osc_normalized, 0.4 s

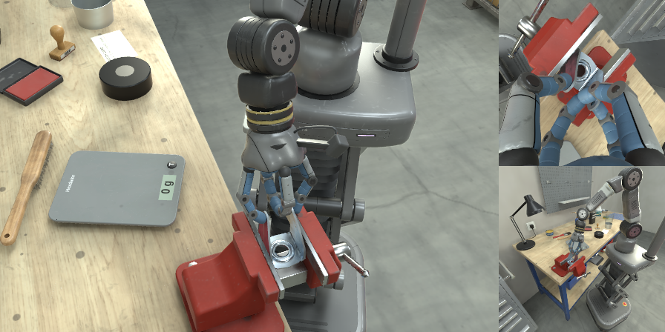R 395 -54 1067, 34 17 -93, 44 -90 0, 35, tips 0 -23 122, 4 0 114, 0 25 122, -4 0 114. Camera 847 -53 1631, -68 -7 -73, -12 99 2

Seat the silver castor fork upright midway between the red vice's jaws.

[0.001, -0.002, -0.168, 0.000, 0.000, 0.000, 0.68, 0.000, 0.000, 0.000, 0.000, 0.000, 0.000, 0.000, 0.000, 0.000, 0.000, 0.000, 0.000]
